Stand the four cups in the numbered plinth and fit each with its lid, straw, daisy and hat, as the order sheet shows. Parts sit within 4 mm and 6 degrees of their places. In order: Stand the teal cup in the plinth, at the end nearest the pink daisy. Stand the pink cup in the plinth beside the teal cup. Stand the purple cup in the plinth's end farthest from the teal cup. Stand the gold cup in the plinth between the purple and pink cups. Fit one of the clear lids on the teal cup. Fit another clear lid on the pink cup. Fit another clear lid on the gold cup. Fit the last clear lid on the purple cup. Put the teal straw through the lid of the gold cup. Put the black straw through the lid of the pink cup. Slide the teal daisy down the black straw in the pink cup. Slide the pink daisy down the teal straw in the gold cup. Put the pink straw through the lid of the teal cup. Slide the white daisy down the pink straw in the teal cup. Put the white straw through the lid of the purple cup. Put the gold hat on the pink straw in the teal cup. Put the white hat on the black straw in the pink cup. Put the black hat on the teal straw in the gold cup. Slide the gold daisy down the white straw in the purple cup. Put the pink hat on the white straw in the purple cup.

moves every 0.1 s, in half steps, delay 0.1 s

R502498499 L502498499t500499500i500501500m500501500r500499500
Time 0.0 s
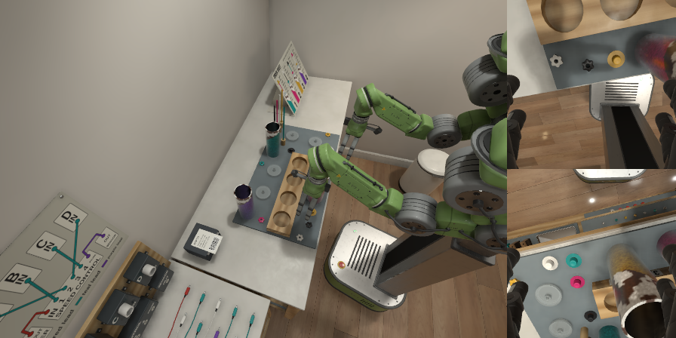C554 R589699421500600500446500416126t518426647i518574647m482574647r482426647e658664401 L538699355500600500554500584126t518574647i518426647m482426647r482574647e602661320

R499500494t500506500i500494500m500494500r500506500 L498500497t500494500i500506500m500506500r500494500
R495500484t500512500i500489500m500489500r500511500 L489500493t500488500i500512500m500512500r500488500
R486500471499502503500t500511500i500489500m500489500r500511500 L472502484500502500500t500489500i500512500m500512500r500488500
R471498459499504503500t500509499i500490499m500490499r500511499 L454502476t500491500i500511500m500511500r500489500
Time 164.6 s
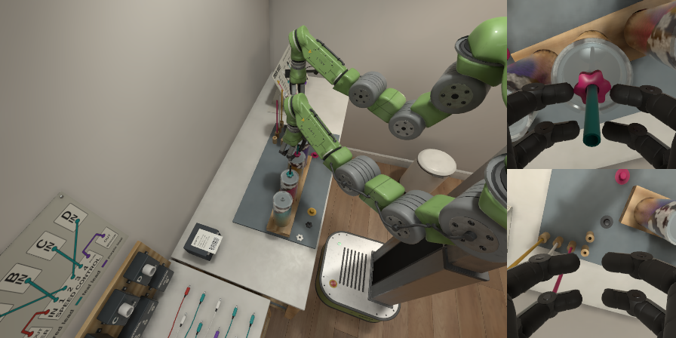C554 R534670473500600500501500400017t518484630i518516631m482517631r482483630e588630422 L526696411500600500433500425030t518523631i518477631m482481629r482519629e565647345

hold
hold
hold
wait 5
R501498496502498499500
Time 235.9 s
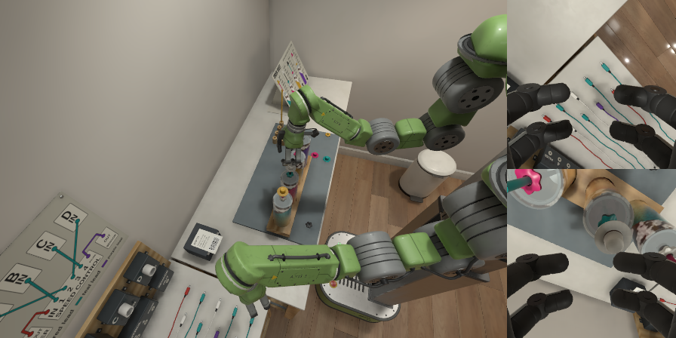C554 R516673389482598496515499401035t519474631i518526630m482525631r482475630e594649387 L483679276500600500542500409034t518525630i518475630m482475630r482525630e557639286

R508536604499530490500
R507546601499534490500
R508552596499536492500
R510552596499534492500
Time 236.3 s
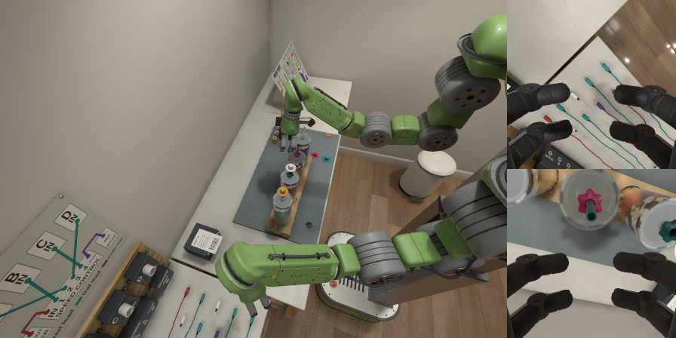C554 R517680411489599497494497400035t519474631i518526630m482525631r482475630e592650394 L483679277500600500542500409034t518525630i518475630m482475630r482525630e557639286

R514550596500532494500
R517548598501528496500
R519550597503526495500
R519552597503524495500
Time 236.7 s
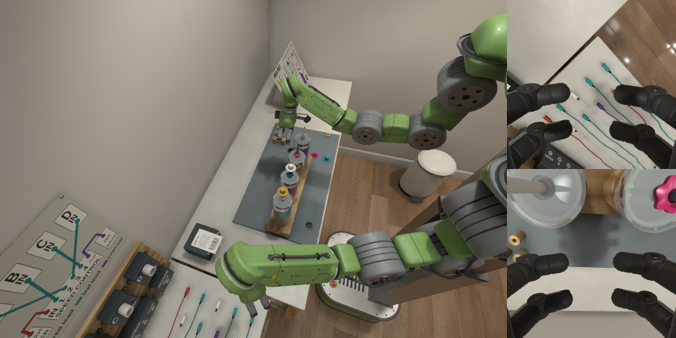C554 R519692433495600498469497405035t519474631i518526630m482525631r482475630e589655404 L483679277500600500542500409034t518525630i518475630m482475630r482525630e557639286

R519556591501522497500
R521564584501520497500
R520574575504520499500
R519582567504518499500
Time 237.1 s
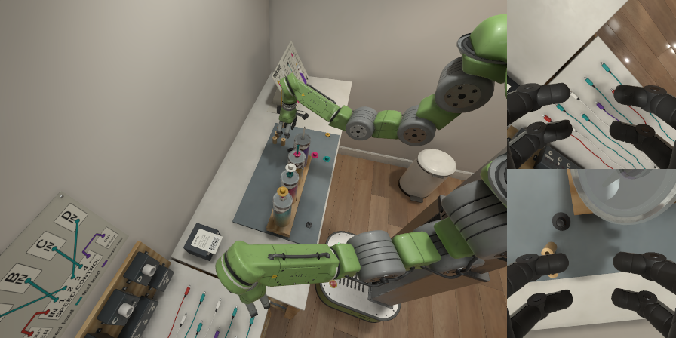C554 R523705452498600499455498411035t519474631i518526630m482525631r482475630e588659412 L483679277500600500542500409034t518525630i518475630m482475630r482525630e557639286

R517590553502516499500
R515598541502516499500
R513604527502516499500
R511604515503514501500
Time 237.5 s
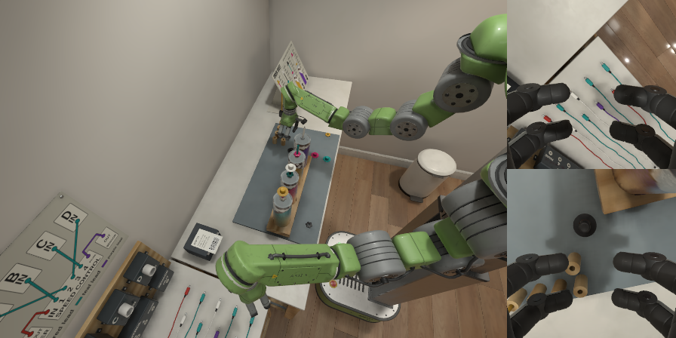C554 R526725463500600499444499417035t519474631i518526630m482525631r482475630e588662417 L483679277500600500542500409034t518525630i518475630m482475630r482525630e557639286

R509592503503510501500
R508576498503508501500
R505552496
R503532495503502501500
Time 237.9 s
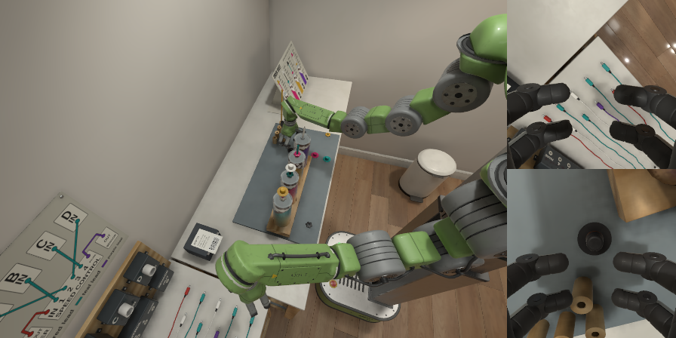C554 R528742465501600499438500421035t519474631i518526630m482525631r482475630e587663418 L483679277500600500542500409034t518525630i518475630m482475630r482525630e557639286

R501514496
hold
R501500497501500502500
hold
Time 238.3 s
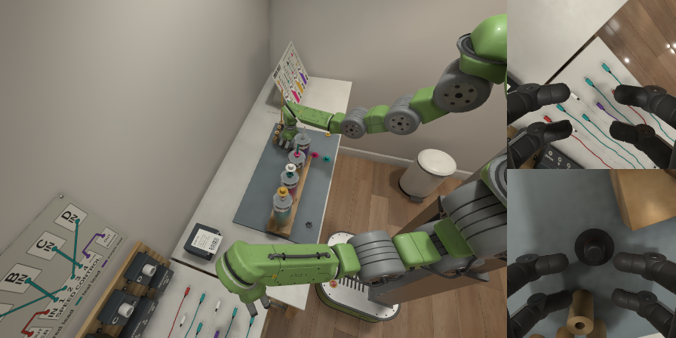C554 R528746464501600500438501422035t519474631i518526630m482525631r482475630e587664418 L483679277500600500542500409034t518525630i518475630m482475630r482525630e557639286

R502500499t500504500i500497500m500497500r500502500
R499514498t500509500i500492500m500492500r500508500
R496526495t500512500i500488500m500488500r500512500
R498526494t500510500i500489500m500489500r500511500
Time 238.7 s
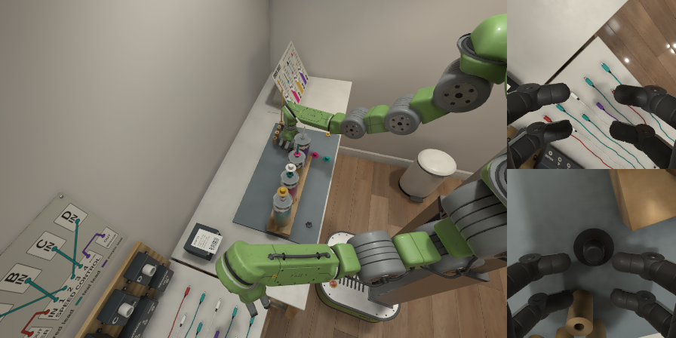C554 R528749464500600500437500422025t519480631i518521631m482521631r482479630e586663418 L483679277500600500542500409034t518525630i518475630m482475630r482525630e557639286

R499516498t500498499i500498499m500498499r500501499
Rt500498498i500497497m500497497r500502497
Rr500501498
Rt500503499i500495498m500496498r500504499
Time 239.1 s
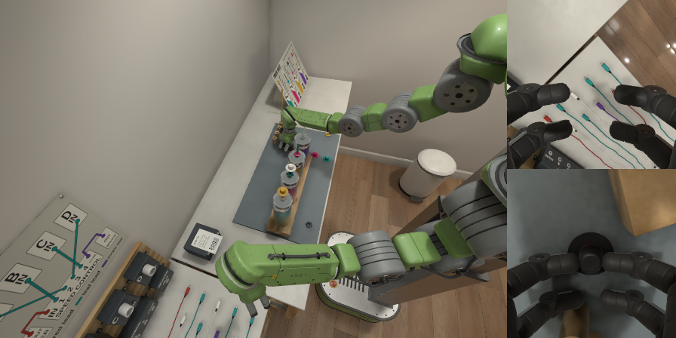C554 R527752463500600500438500422017t519483629i518515629m482514629r482485629e585662419 L483679277500600500542500409034t518525630i518475630m482475630r482525630e557639286

Rm500497500
Rt500503500i500496500
Rt500503499i500496499m500498500r500502500
Rt500504499i500495499m500498500r500502500
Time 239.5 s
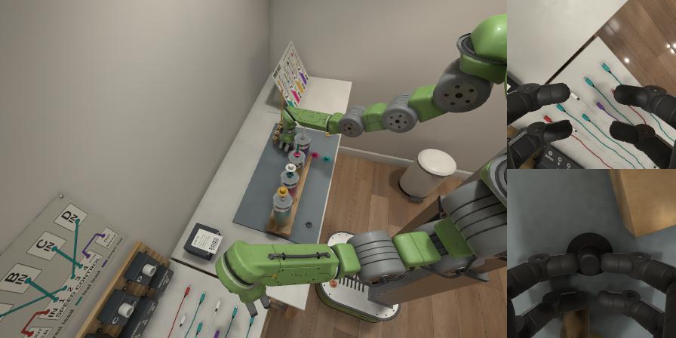C554 R527752464500600500437500422015t519484630i518514630m482511628r482488628e585663419 L483679277500600500542500409034t518525630i518475630m482475630r482525630e557639286

Rr500502500
Ri500494498
hold
hold
hold
R503500497
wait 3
R501488497
R501474497
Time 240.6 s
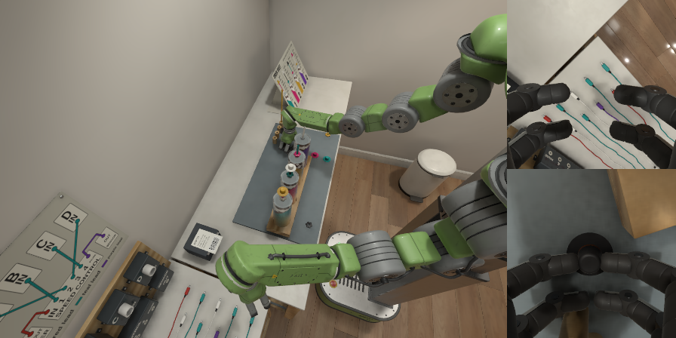C554 R527752463500600500438500422014t519484630i518514630m482509628r482490628e585663419 L483679277500600500542500409034t518525630i518475630m482475630r482525630e557639286

R502450499
R503428501
R503406501500498500500
R500392500
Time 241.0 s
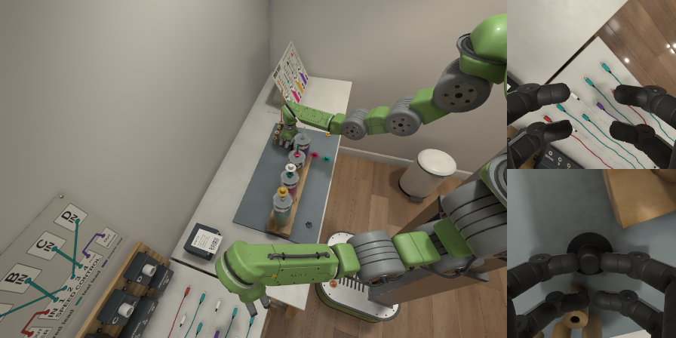C554 R527740463500600501438500422014t519484630i518514630m482509628r482490628e589665416 L483679277500600500542500409034t518525630i518475630m482475630r482525630e557639286

R496384501500498500500
R494386500499496498500
R489400491497494499500
R483414478497494499500
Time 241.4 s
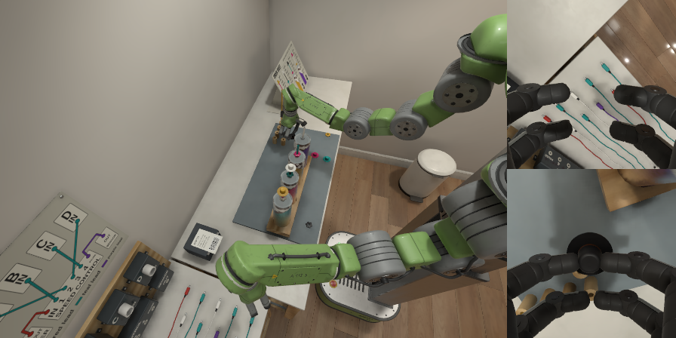C554 R526717463499600501440500420014t519484630i518514630m482509628r482490628e588660416 L483679277500600500542500409034t518525630i518475630m482475630r482525630e557639286

R478422457499494498500
R474420439
R477418423499496498500
R481420416497496499500
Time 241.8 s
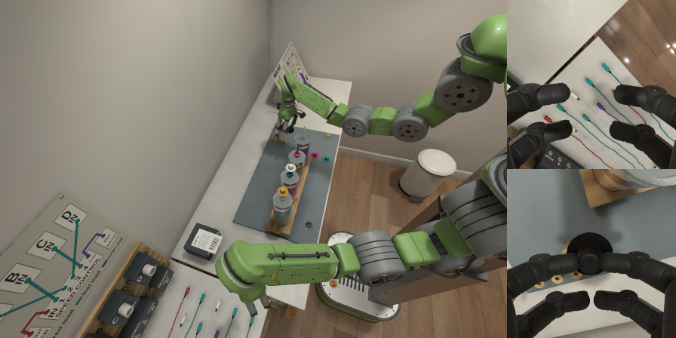C554 R522703456499600501442500418014t519484630i518514630m482509628r482490628e586657413 L483679277500600500542500409034t518525630i518475630m482475630r482525630e557639286

R488426409497496499500
R495432405499496498500
R502442401499496498500
R507452399497496499500
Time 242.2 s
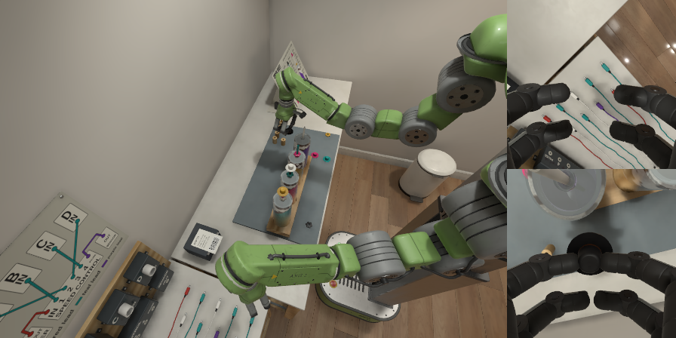C554 R519686435499600501445501417014t519484630i518514630m482509628r482490628e586650403 L483679277500600500542500409034t518525630i518475630m482475630r482525630e557639286

R509462405
R508470420
R505478444
R502486466
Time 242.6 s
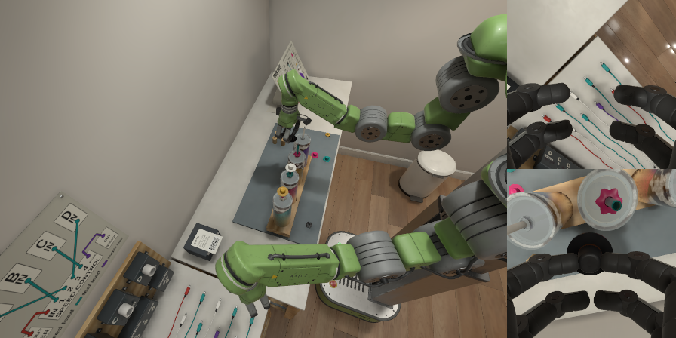C554 R520679418499600501446500416014t519484630i518514630m482509628r482490628e589645396 L483679277500600500542500409034t518525630i518475630m482475630r482525630e557639286

R501494485
hold
hold
hold
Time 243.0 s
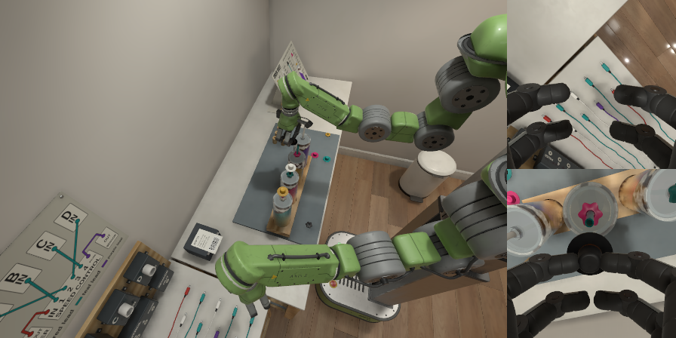C554 R520678413500600500446500416014t519484630i518514630m482509628r482490628e590643395 L483679277500600500542500409034t518525630i518475630m482475630r482525630e557639286

hold
hold
R514498491
R526500483
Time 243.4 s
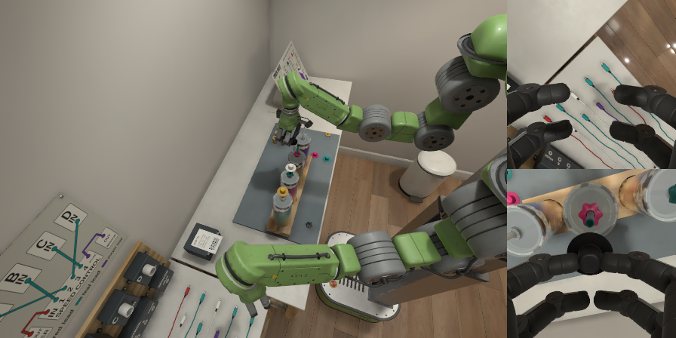C554 R521677413500600500446500416014t519484630i518514630m482509628r482490628e591643394 L483679277500600500542500409034t518525630i518475630m482475630r482525630e557639286

R530502482
R525502486 L504498501
R517506493
R508510498
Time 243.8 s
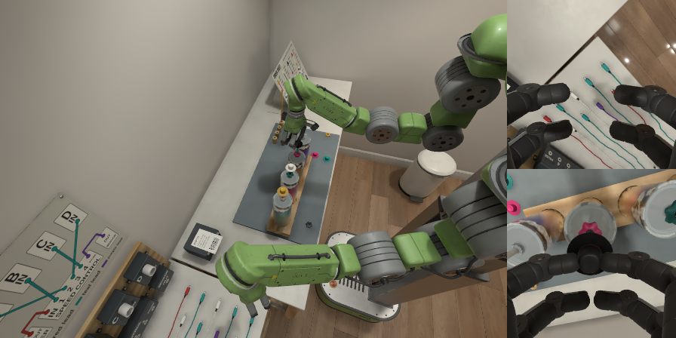C554 R525678410499600500446500416014t519484630i518514630m482509628r482490628e595643393 L483679277500600500543500409034t518525630i518475630m482475630r482525630e557639286

R503516501e500506500
R501516502e500504500
R501514502e502504499
R503510501e500504500
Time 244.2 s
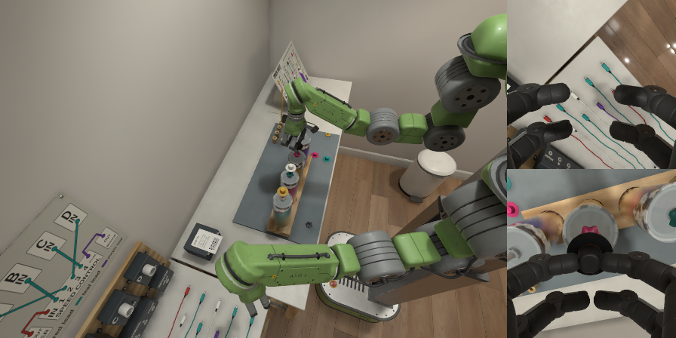C554 R525682410500600500446500416014t519484630i518514630m482509628r482490628e596645392 L483679277500600500542500409034t518525630i518475630m482475630r482525630e557639286

R504504501e500502500
hold
hold
hold
hold
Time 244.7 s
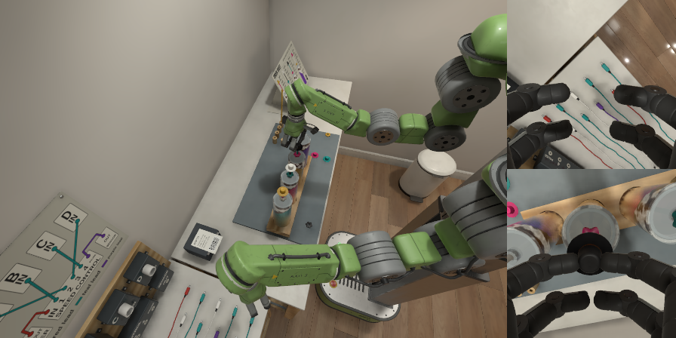C554 R525682410500600500446500416014t519484630i518514630m482509628r482490628e596645392 L483679277500600500542500409034t518525630i518475630m482475630r482525630e557639286

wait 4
R503500501t500502499i500497499
Rt500499500i500499500
Ri500501500m500501500r500499500
Rt500498500i500502500m500502500r500498500
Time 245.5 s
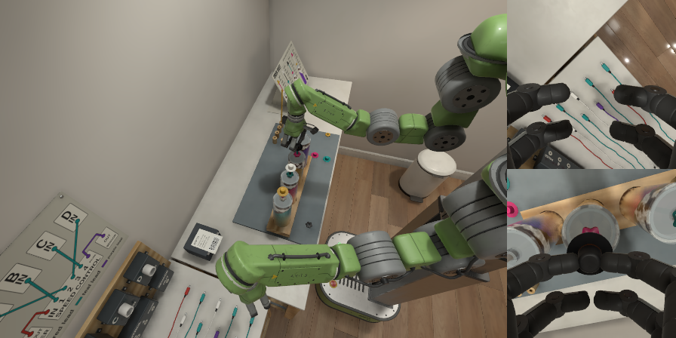C554 R525682410500600500446500416016t519483630i518515631m482509628r482490628e596645392 L483679277500600500542500409034t518525630i518475630m482475630r482525630e557639286

Rt500498500i500503500m500503500r500497500
Rt500497499i500503499m500504500r500496500
Rt500493500i500508500m500512501r500489501
Rt500488502i500513500m500517502r500484502
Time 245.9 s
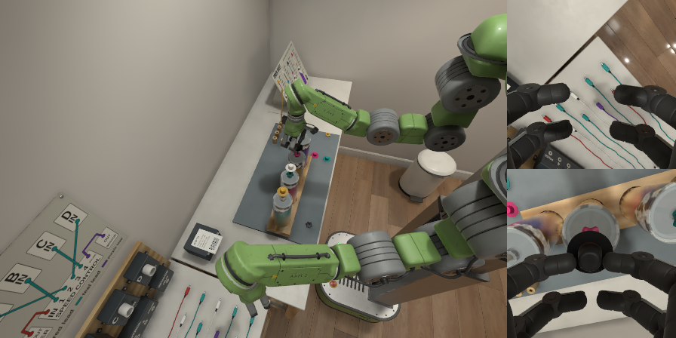C554 R525682410500600500446500416024t519479630i518519630m482514628r482485628e596645392 L483679277500600500542500409034t518525630i518475630m482475630r482525630e557639286

Rt500491502i500511501r500486502
Rm500509501r500491501
R503500501
Rt500500499i500501500r500498500
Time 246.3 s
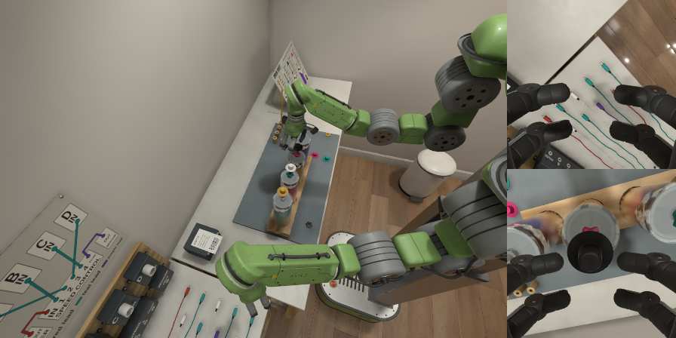C554 R525682410500600500446500416043t519470632i518529631m482528630r482472630e596645392 L483679277500600500542500409034t518525630i518475630m482475630r482525630e557639286

Rt500501499
R504498501
R504492501
R503482501
R499474509
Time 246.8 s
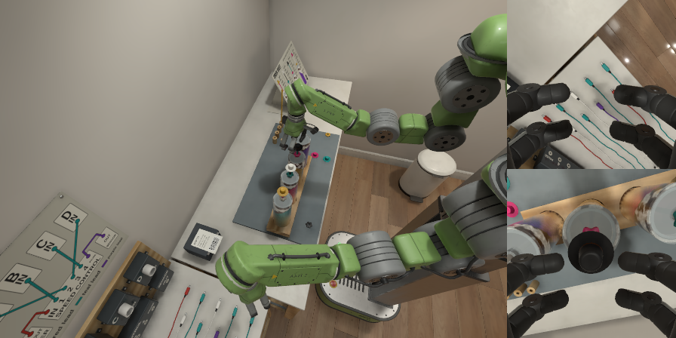C554 R525682410500600500446500416043t519471631i518530631m482529630r482471630e596645392 L483679277500600500542500409034t518525630i518475630m482475630r482525630e557639286

R495470523
R490474547
R488480573
R497494595
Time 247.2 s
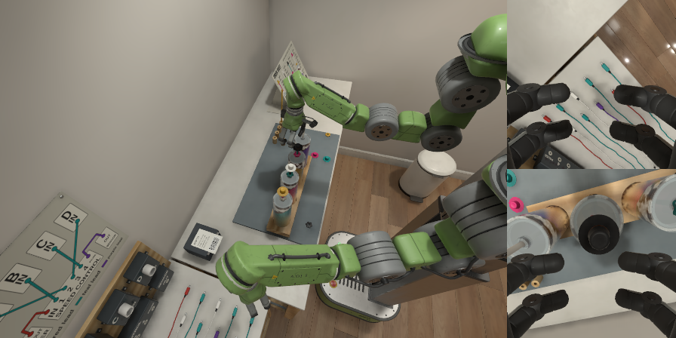C554 R524677415500600500446500416043t519471631i518530631m482529630r482471630e594640395 L483679276500600500542500409034t518525630i518475630m482475630r482525630e557639286

R513510607e491496543
R532526605e507506540
R546538599e519516534
R558550589e528526527
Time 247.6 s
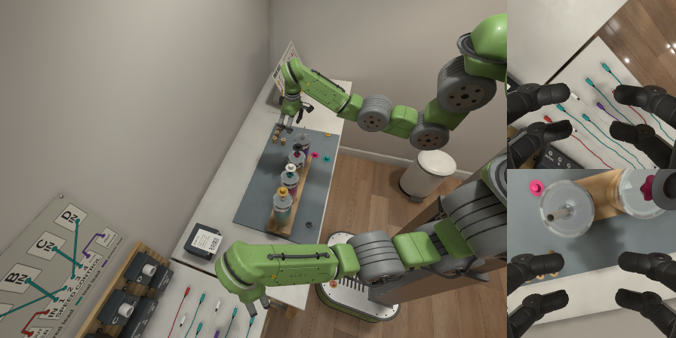C554 R526680438500600499446500416043t519471631i518530631m482529630r482471630e593640405 L483679277500600500542500409034t518525630i518475630m482475630r482525630e557639286

R562556583503500501500e529534524 Le496498501
R563560578
R564562574
R565564572
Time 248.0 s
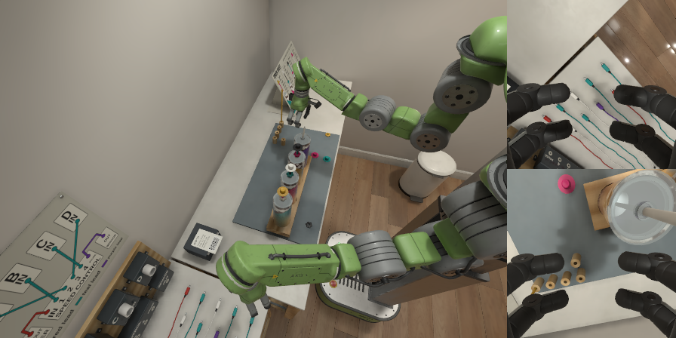C554 R539692456500600500446499416043t519471631i518530631m482529630r482471630e599647410 L483679277500600500542500409034t518525630i518475630m482475630r482525630e557639286

R566564569
R566566567
R567568565
R567570565
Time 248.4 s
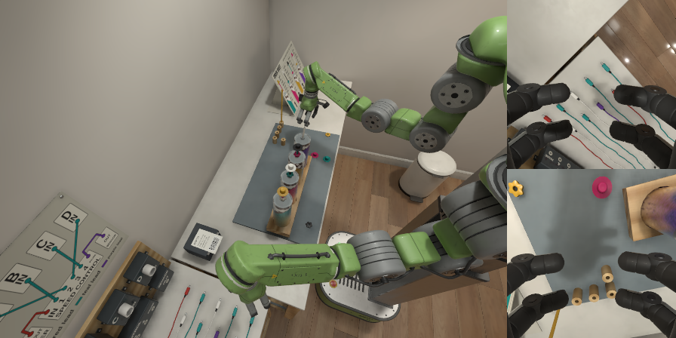C554 R551704468500600499446499416043t519471631i518530631m482529630r482471630e603652413 L483679277500600500542500409034t518525630i518475630m482475630r482525630e557639286

R564572563
R563576558
R563580553
R563584545
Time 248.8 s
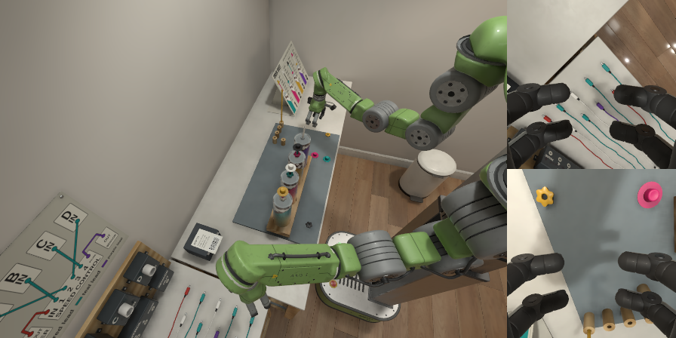C554 R564720482500600499446499416043t519471631i518530631m482529630r482471630e607658418 L483679277500600500542500409034t518525630i518475630m482475630r482525630e557639286

R564588534
R559586521
R551578507
R539560498
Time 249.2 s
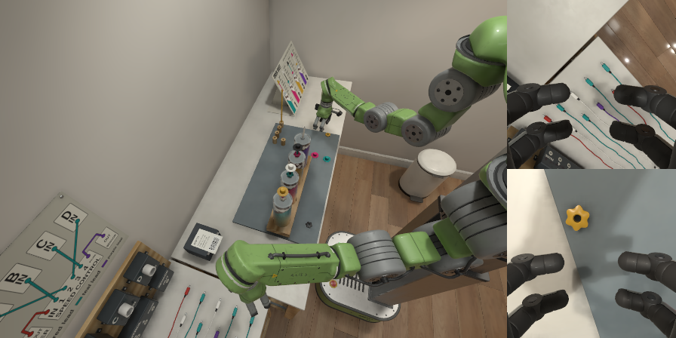C554 R577738490500600499446499416043t519471631i518530631m482529630r482471630e611663422 L483679277500600500542500409034t518525630i518475630m482475630r482525630e557639286

R526538496
R513518496
R505506496
hold
